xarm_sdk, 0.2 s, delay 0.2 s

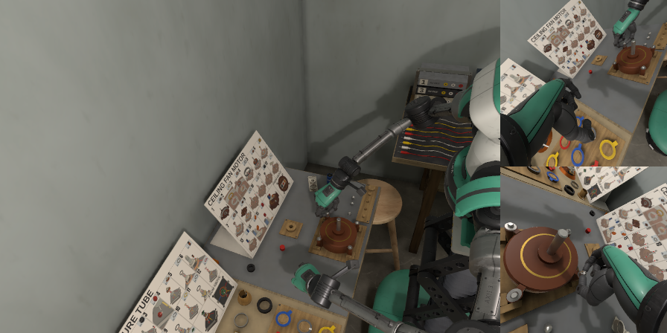R 463 -43 58, -1 0 -100, 68 74 -1, 1, tips 18 35 106, 18 59 108, 7 43 69, -9 40 61, -21 40 56. L 401 319 188, -11 -14 -98, -82 58 1, 31, tips 16 -15 107, 16 -78 108, 6 -44 75, -10 -40 66, -22 -39 59. Base. Camera 238 836 1235, 37 -62 -70, -91 -39 -13
right.set_servo_cartesian([462.8, -43.1, 58.2, -179.3, -0.4, 137.3])
right.set_gripper_position(10)
right.move_thumb(18.1, 35.1, 105.9)
right.move_index(18.0, 59.0, 108.3)
right.move_middle(6.6, 43.5, 68.9)
right.move_ring(-9.4, 39.9, 61.4)
right.move_little(-20.6, 39.8, 55.6)
left.set_servo_cartesian([401.0, 319.1, 188.1, 179.4, -10.2, -125.2])
left.set_gripper_position(274)
left.move_thumb(15.7, -15.1, 107.2)
left.move_index(15.8, -78.5, 107.6)
left.move_middle(6.5, -43.6, 74.6)
left.move_ring(-9.9, -40.1, 66.1)
left.move_little(-21.5, -38.9, 59.4)
base.move(0.0, 0.0, 0.0)

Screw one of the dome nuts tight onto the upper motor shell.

right.set_servo_cartesian([460.0, -43.1, 58.9, -179.4, 0.1, 90.6])
right.set_gripper_position(0)
right.move_thumb(19.3, 46.7, 99.3)
right.move_index(20.2, 46.6, 101.0)
right.move_middle(6.6, 43.5, 64.0)
right.move_ring(-10.3, 40.8, 57.0)
right.move_little(-20.9, 40.8, 52.3)
left.set_servo_cartesian([400.3, 319.3, 188.3, 179.5, -10.2, -125.2])
left.set_gripper_position(278)
left.move_thumb(15.8, -15.2, 108.0)
left.move_index(15.7, -78.3, 108.4)
left.move_middle(5.7, -44.1, 74.6)
left.move_ring(-10.0, -40.2, 65.7)
left.move_little(-21.3, -38.9, 59.4)
base.move(-0.1, 0.0, 0.0)
